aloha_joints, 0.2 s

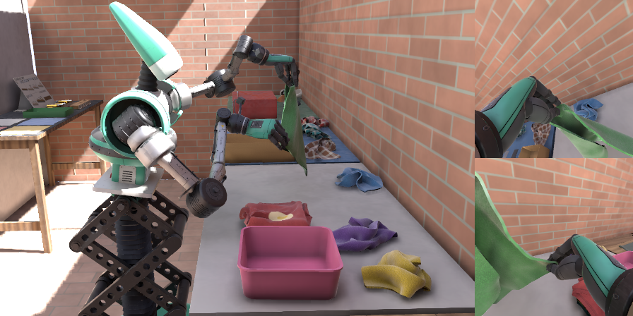R joints 49 13 -58 125 -27 -103 96, 509 8 231, 70 27 -67, 65 -63 42, 0, tips 17 39 125, 22 51 126, 5 47 126, -13 47 122, -28 49 109. L joints 107 41 -64 113 44 -103 66, 552 143 408, 41 11 -90, -88 -20 -43, 0, tips 12 -36 125, 22 -52 126, 2 -51 126, -13 -49 123, -28 -49 110. Torso joints 222. Base. Camera 348 -1543 600, 0 96 -27, 100 0 -2
[1.868, 0.713, -1.114, 1.964, 0.775, -1.798, 1.153, 0.00, 0.012, -0.036, 0.125, 0.022, -0.052, 0.126, 0.002, -0.051, 0.126, -0.013, -0.049, 0.123, -0.028, -0.049, 0.110, 0.858, 0.225, -1.010, 2.181, -0.475, -1.804, 1.669, 0.00, 0.017, 0.039, 0.125, 0.022, 0.051, 0.126, 0.005, 0.047, 0.126, -0.013, 0.047, 0.122, -0.028, 0.049, 0.109, 0.222, 0.000, 0.000, 0.000]

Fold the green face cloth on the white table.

[1.830, 0.822, -1.055, 2.050, 0.853, -1.740, 1.091, 0.00, 0.020, -0.076, 0.104, 0.019, -0.028, 0.115, 0.005, -0.040, 0.119, -0.012, -0.046, 0.122, -0.028, -0.050, 0.110, 0.884, 0.259, -0.981, 2.258, -0.377, -1.813, 1.536, 0.00, 0.020, 0.078, 0.103, 0.018, 0.028, 0.114, 0.005, 0.036, 0.119, -0.013, 0.048, 0.122, -0.028, 0.050, 0.109, 0.222, 0.000, 0.000, 0.000]
